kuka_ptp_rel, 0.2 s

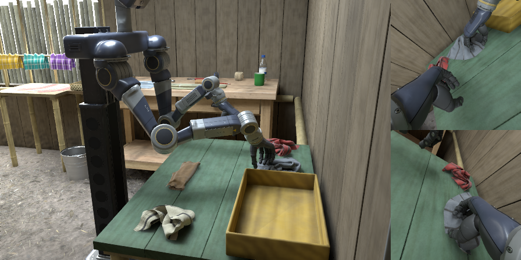R joints 14 48 -47 57 60 -65 -46, 592 -29 32, 2 3 -100, 42 91 4, 35, tips 15 22 124, 21 72 125, 4 72 125, -13 72 122, -27 74 109. L joints -3 13 -4 116 4 -96 3, 443 141 102, -8 -6 -100, -99 11 7, 28, tips 15 -25 124, 21 -68 125, 4 -68 125, -13 -69 122, -28 -71 109. Torso joints 570. Base. Camera 684 -1299 580, -26 92 -30, 96 26 -2

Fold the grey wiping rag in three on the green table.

R: PTP_REL {A1 -0.22, A2 -0.25, A3 0.05, A4 -0.65, A5 0.03, A6 0.56, A7 -0.55}
L: GRIP(27.6)
